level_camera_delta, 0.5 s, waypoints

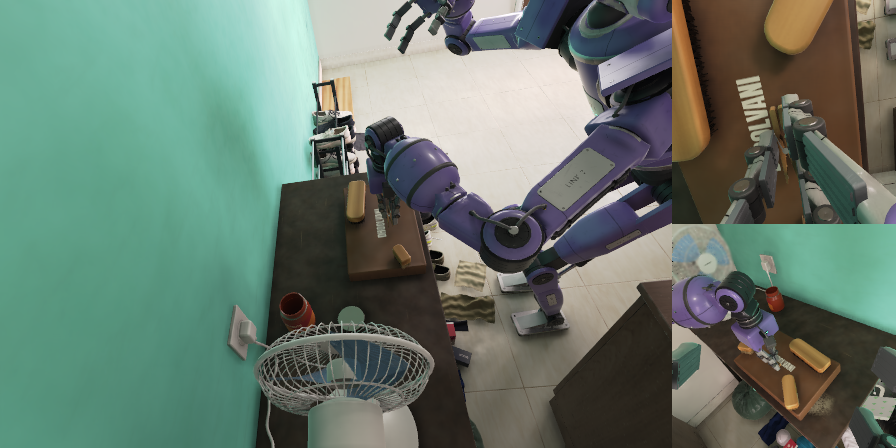R 122 423 946, -53 47 -71, -57 42 71, 128. L 22 744 672, -2 100 2, 100 2 5, 12. Camera 826, -12 75 65, 99 16 0

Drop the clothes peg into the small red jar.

R500500500 L421447413531451529495
